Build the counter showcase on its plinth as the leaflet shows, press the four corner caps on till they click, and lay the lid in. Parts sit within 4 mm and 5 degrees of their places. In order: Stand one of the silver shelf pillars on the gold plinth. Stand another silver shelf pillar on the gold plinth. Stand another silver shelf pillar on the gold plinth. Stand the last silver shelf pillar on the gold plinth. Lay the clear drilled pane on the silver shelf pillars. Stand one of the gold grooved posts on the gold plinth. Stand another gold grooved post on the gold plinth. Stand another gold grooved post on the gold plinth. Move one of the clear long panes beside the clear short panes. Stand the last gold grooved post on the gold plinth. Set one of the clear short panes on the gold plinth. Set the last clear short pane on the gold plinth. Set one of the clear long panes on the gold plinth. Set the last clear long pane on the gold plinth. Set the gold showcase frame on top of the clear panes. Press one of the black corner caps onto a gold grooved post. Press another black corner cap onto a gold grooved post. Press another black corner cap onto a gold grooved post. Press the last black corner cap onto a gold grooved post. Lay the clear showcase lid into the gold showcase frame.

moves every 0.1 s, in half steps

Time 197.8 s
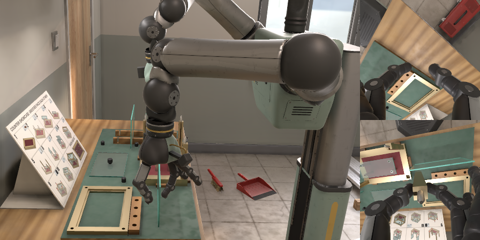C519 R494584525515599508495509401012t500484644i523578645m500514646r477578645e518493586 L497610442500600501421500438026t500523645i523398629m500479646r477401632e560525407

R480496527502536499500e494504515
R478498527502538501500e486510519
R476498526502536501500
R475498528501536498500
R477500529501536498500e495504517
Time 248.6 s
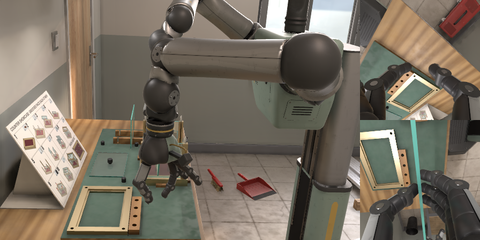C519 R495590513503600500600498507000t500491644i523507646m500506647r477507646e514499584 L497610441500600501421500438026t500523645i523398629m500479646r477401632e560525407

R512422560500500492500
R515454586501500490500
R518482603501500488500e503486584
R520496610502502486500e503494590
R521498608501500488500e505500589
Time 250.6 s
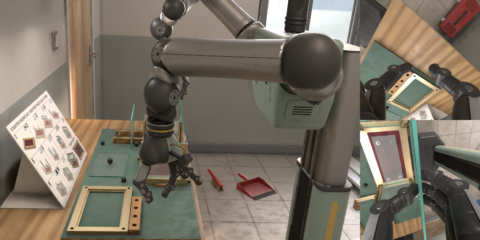C519 R507587579529596502595471506000t500491644i523507646m500506647r477507646e525494640 L497610442500600500421500438026t500523645i523398629m500479646r477401632e560525407

R502512501501500490500
R502514501
R502512501
R504512501
R505512504
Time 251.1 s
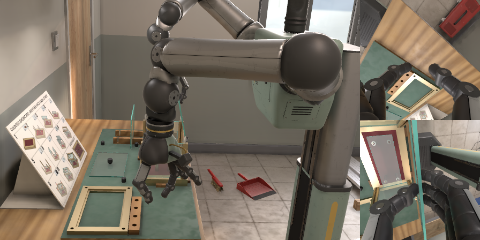C519 R507591579533594502594467506000t500491644i523507646m500506647r477507646e523497638 L497610442500600500421500438026t500523645i523398629m500479646r477401632e560525407

R503512503
R501512502
R502510501
R502508501
R502506501
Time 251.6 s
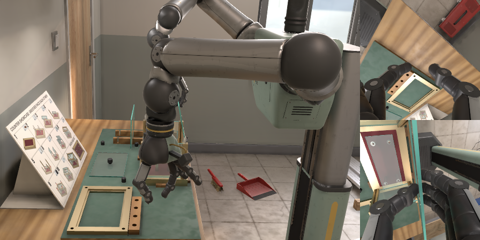C519 R507594579533594502594467505000t500491644i523507646m500506647r477507646e521498638 L497610442500600500421500438026t500523645i523398629m500479646r477401632e560525407

R503504503
R503502503
hold
hold
hold
R504498501500500515500t500520489m500485493r500489495
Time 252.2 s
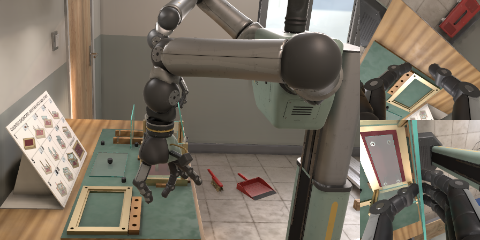C519 R507595579533594502594467505000t500491644i523507646m500506647r477507646e521499639 L497610442500600500421500438026t500523645i523398629m500479646r477401632e560525407

R508498502497500530500
R510496503498500537500e531488530
R508496502498500535500e527486522
R504498501498500522500e515492513
hold
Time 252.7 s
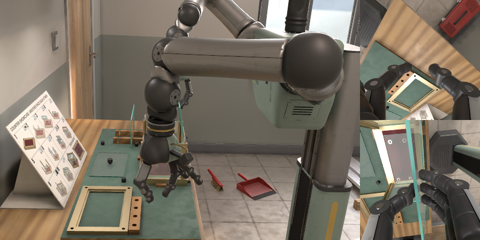C519 R508595579506600500600494506000t500490644i523506646m500506647r477507646e527496645 L498609442500600500421500438026t500523645i523398629m500479646r477401632e560525407

hold
hold
R503498503
R508498502499500502500
R512498503500500500500
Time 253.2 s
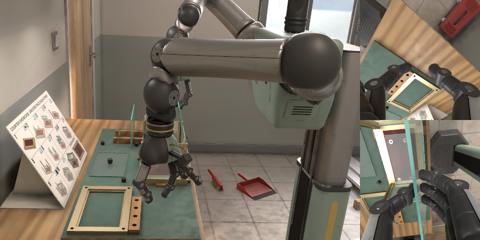C519 R508595579506600500600494506000t500490645i523506646m500506647r477507646e527496645 L497610442500600500421500438026t500523645i523398629m500479646r477401632e560525407

R514498502501500496500
R516498503500500494500
R516498503500500492500
R518500503
R518500503
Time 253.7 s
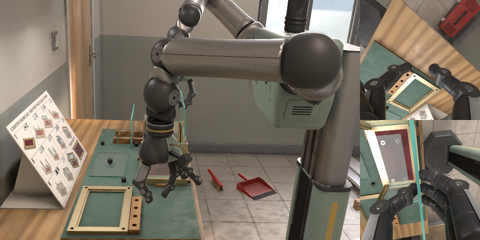C519 R511595579511599501599489506000t500490644i523506646m500506647r477507646e527497646 L497610442500600500421500438026t500523645i523398629m500479646r477401632e560525407

hold
R506498502
hold
hold
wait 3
R504500501
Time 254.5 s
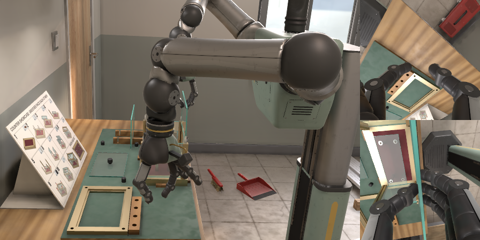C519 R513595579511599501599489506000t500490644i523506646m500506647r477507646e527497646 L497610442500600500421500438026t500523645i523398629m500479646r477401632e560525407

hold
Ri500491496
hold
hold
R502514501
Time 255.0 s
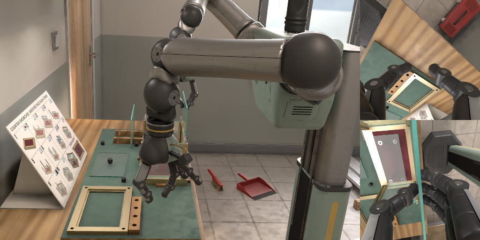C519 R513596579511599501599489506000t500491644i523507646m500506647r477507646e527497646 L497610442500600500421500438026t500523645i523398629m500479646r477401632e560525407

R502534501
R503548503
R503554503
R503558503e472526488
R504560501499500502500e473526486
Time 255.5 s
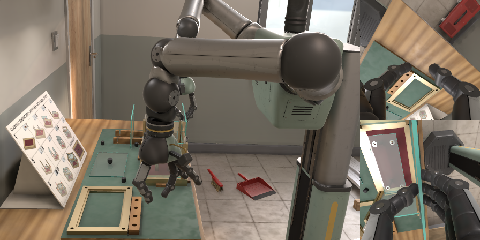C519 R513609579512599501599488506000t500491644i523507646m500506647r477507646e521503644 L497610442500600500421500438026t500523645i523398629m500479646r477401632e560525407

R502558501e472530488
R501556502
R503550503
R503542503499498502500e478538496
R502532501e481538501
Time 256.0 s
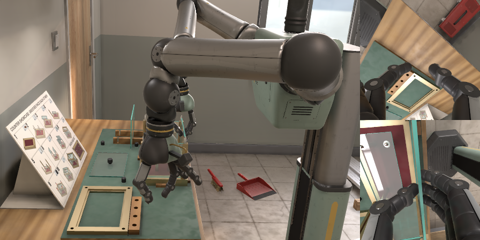C519 R513624579511599501599489506000t500491644i523507646m500506647r477507646e514513641 L497610442500600500421500438026t500523645i523398629m500479646r477401632e560525407

R502518501e488530505
R503506503
hold
hold
R502500501t500511495i500495498m500492497r500495498
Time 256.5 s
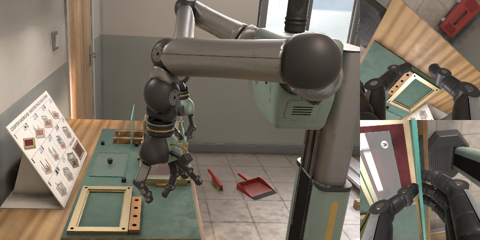C519 R513627579510599501599490507000t500491644i523507646m500506647r477507646e512516642 L497610442500600500421500438026t500523645i523398629m500479646r477401632e560525407

Rt500499500i500499500m500499500r500499500
Ri500501500m500501500r500501500
hold
Rt500500499i500501500m500501500r500501500
Rt500499500i500501500m500501500r500501500
Rt500495500i500506500m500505500r500506500
Rt500492500i500508500m500510499r500508500
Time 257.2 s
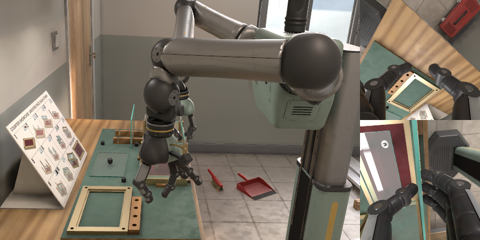C519 R513627579510599501599490507004t500487644i523509647m500509647r477509646e512516642 L497610442500600500421500438026t500523645i523398629m500479646r477401632e560525407

Rt500492500m500508499
Rt500496500
Rt500499500
hold
hold
hold
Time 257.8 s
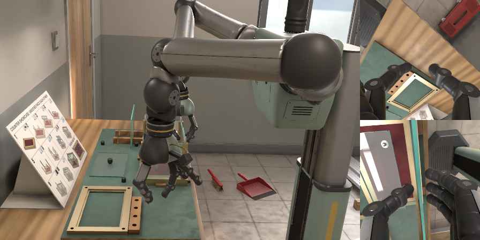C519 R513627579510599501599490507018t500481645i523516647m500517646r477516646e512516642 L497610442500600500421500438026t500523645i523398629m500479646r477401632e560525407

R501472502
R501444504
R494428515
R481428530499502502500
R461456555
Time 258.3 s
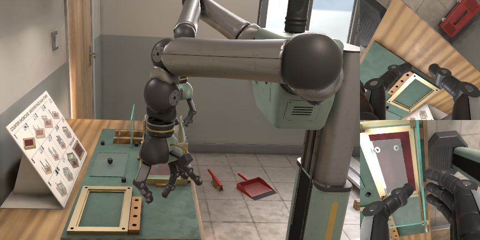C519 R509611583509600500599491506018t500481644i523516647m500517647r477516646e519510648 L497610441500600501421500438026t500523645i523398629m500479646r477401632e560525407

R444486577499500502500m500499500e536502548
R437500588501500504500t500502500i500499500r500499500
R438500586501500504500t500505498i500497499m500497499r500497499
R438500584501500504500t500499500i500499500m500500501r500500501
R437498588501500504500t500500501m500500501r500501500
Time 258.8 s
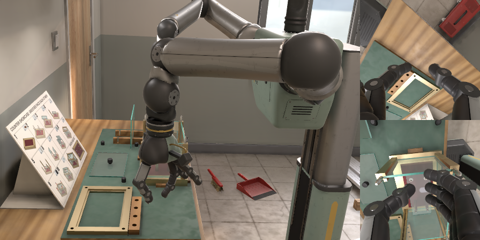C519 R491611607506600500600494506015t500483644i523515646m500516647r477515647e529513661 L497610442500600500421500438026t500523645i523398629m500479646r477401632e560525407

R439498587501500504500i500501500m500501500r500501500e519508520
R438498586501500504500i500501500e513504512
R436498584500500506500e506506508
R436498584
R438500586501500504500
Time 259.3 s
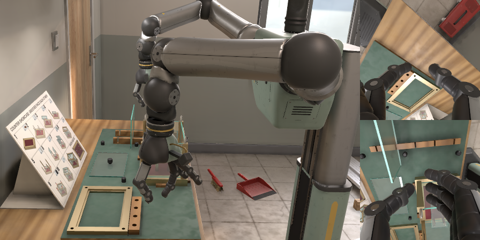C519 R473611630503600499600497506016t500482645i523516646m500516646r477516646e532515665 L497610442500600500421500438026t500523645i523398629m500479646r477401632e560525407

R438500586501500504500
R442498577500500506500e484520497
R449502568
R463516554503500505500
R475528535e485522496
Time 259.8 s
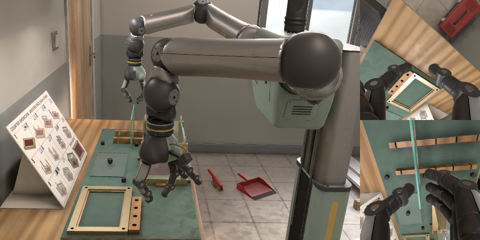C519 R459614649500600500600500506016t500482645i523516646m500516646r477516646e529519665 L497610442500600500421500438026t500523645i523398629m500479646r477401632e560525407

R489530518501500502500e487530500
R497524503e493526504
R502514499e497514503
R504504499499500502500e498504499
hold
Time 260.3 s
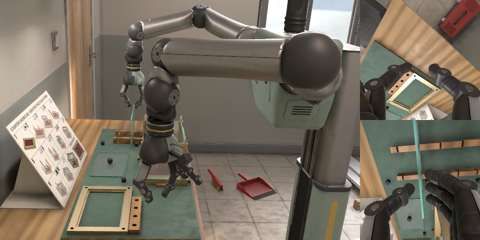C519 R458618650499600500600501506016t500483645i523516646m500516646r477516646e528524666 L497610442500600500421500438026t500523645i523398629m500479646r477401632e560525407

hold
R502498501
hold
R502510501
R502528499
R502542499e489530501
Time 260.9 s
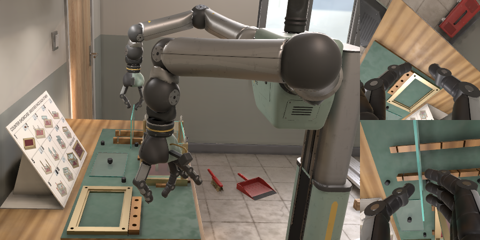C519 R458621650499600500600501506016t500483645i523516646m500516646r477516646e528525666 L497610442500600500421500438026t500523645i523398629m500479646r477401632e560525407

R502548499e487536500
R502544499e488530499
R502532501e488524497
R504520501e492518498
hold
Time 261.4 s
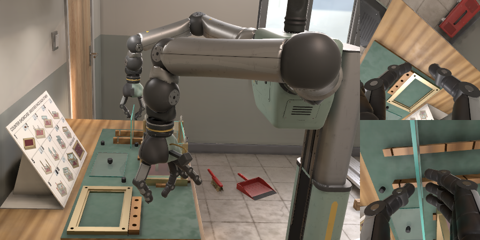C519 R458632650499600500600501506016t500483645i523516646m500516646r477516646e526533666 L497610442500600500421500438026t500523645i523398629m500479646r477401632e560525407

hold
hold
Rt500504499i500497500m500497500r500497500
Rt500506499i500495500m500496500r500496500
Rt500505500m500496500
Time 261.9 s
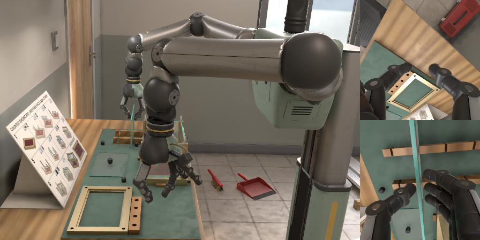C519 R458632650499600500600501506010t500486645i523513646m500514646r477513646e526533667 L497610442500600500421500438026t500523645i523398629m500479646r477401632e560525407

Rt500505500i500495500m500496500r500496500
Rt500504500i500495500m500496500r500496500
Rt500505500i500495500m500496500r500496500
Rt500505500i500495500m500496500r500496500
Rt500499500i500500499m500496500r500496500
Ri500500499m500498500r500501500
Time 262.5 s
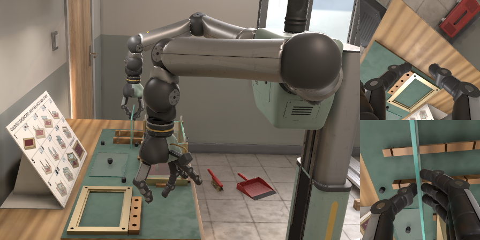C519 R458632650499600500600501506001t500490646i523508647m500509647r477509647e526533667 L497610442500600500421500438026t500523645i523398629m500479646r477401632e560525407

Rt500509495i500495497m500497498r500496498
Rt500519491i500490497m500493497r500493497
Rt500525487i500487495m500490495r500488495
Rt500522488
Rm500489495
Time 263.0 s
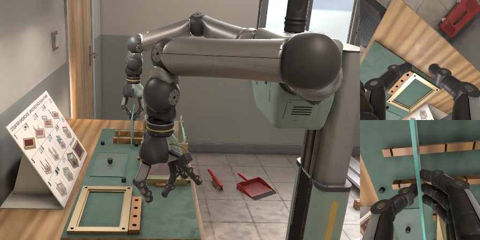C519 R458632650499600500600501506000t500492644i523507646m500508646r477508646e526533667 L497610442500600500421500438026t500523645i523398629m500479646r477401632e560525407

Ri500487494
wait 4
R501496498
hold
hold
hold
R502472499
R502444499
R502418499500500500500
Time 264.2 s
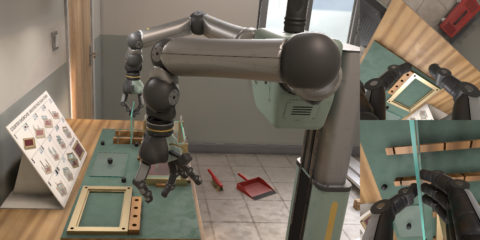C519 R458626650499600500600501506000t500492644i523507646m500508646r477508646e527530667 L497610442500600500421500438026t500523645i523398629m500479646r477401632e560525407

R502404499501500498500
R503394497
R505396497501500496500e497444476
R502398499499500496500e494426463
R504396495499500496500e493422454
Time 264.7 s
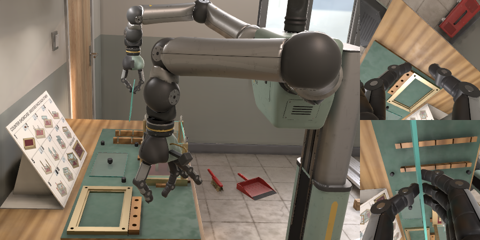C519 R458599649501600499600499506000t500492644i523507646m500508646r477508646e529516663 L497609442500600500421500438026t500523645i523398629m500479646r477401632e560525407

R509404476502500494500t500520489r500488494e492428448
R512416451502500492500e488434440
R515446425501500490500e482450441
R517476407501500490500e477462441
R518494401501500490500e477468441
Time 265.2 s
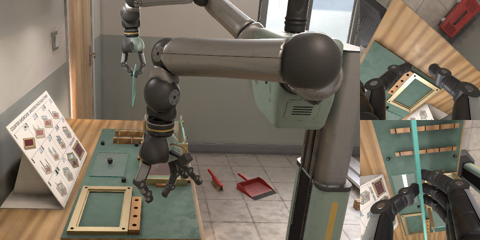C519 R461582634508600501599492506000t500492644i523507646m500508646r477508646e527500650 L497610442500600500421500438026t500523645i523398629m500479646r477401632e560525407

R519496399499500489500e479470438
R520498402499500489500e476480441
R521498400501500490500e473490444
R519500399498500491500e474490438
R520500402498500491500e477488435
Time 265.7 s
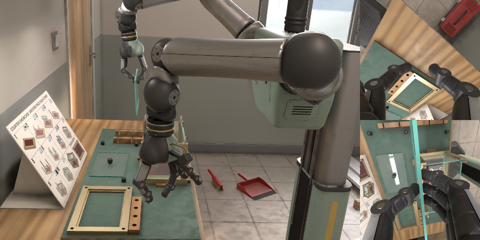C519 R466582606518598501598482506000t500492644i523507646m500508646r477508646e522495634 L497610442500600500421500438026t500523645i523398629m500479646r477401632e560525407

R520496404499500489500t500520490i500486494e475494435
R519496406498500491500e473500434
R516500415500500492500e483498437
R515502427500500494500e484496439
R511510447500500494500e484506456
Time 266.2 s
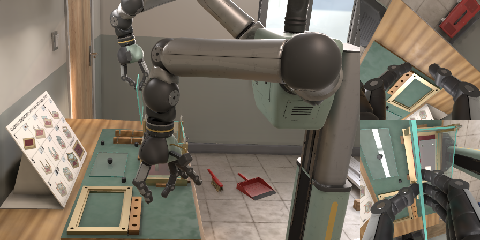C519 R471582581526597502596474506000t500492644i523507646m500508646r477508646e518493618 L497610441500600500421500438026t500523645i523398629m500479646r477401632e560525407

R509520467499500496500e481516472
R506522485499500496500
R502516499
R501508502498500499500
hold
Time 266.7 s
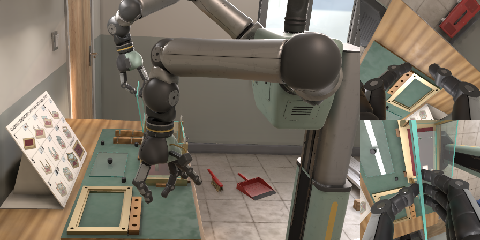C519 R471587576529596502595471506000t500492644i523507646m500508646r477508646e515496615 L497610442500600500421500438026t500523645i523398629m500479646r477401632e560525407

hold
hold
hold
hold
R503500505t500519490i500485493
R502500507
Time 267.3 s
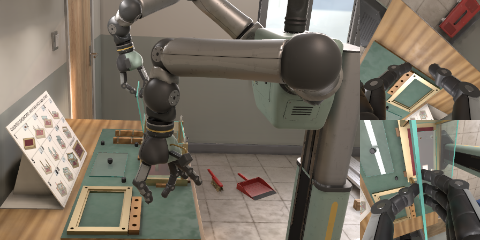C519 R471587576529596501595471506000t500492644i523507646m500508646r477508646e515496615 L497610442500600501421500438026t500523645i523398629m500479646r477401632e560525407

hold
hold
hold
R504504501501502496500
R504512501504504493500
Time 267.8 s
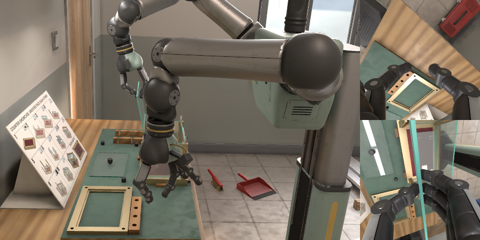C519 R472588577531595502595469505000t500492644i523507646m500508646r477508646e514496614 L497610442500600500421500438026t500523645i523398629m500479646r477401632e560525407

R501514502
R501512502501502498500
R503512503
R505514504
R503512503
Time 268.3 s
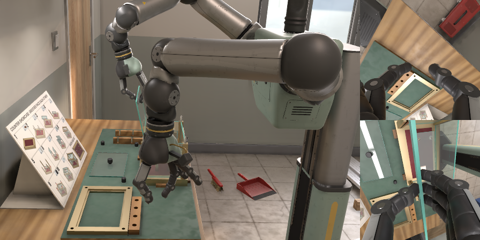C519 R472592577533595502594467503000t500492644i523507646m500508646r477508646e512499613 L497610442500600500421500438026t500523645i523398629m500479646r477401632e560525407

R503512503
R502510501
R502508501
R503506503
R503504503
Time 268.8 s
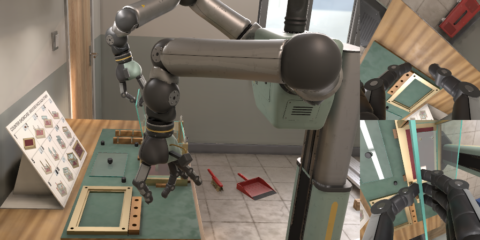C519 R471595577533595502594467503000t500492644i523507646m500508646r477508646e511500614 L497610441500600501421500438026t500523645i523398629m500479646r477401632e560525407

hold
hold
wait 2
R507500504500498515500
R509500505499498531500
R509498505498500537500i500485492
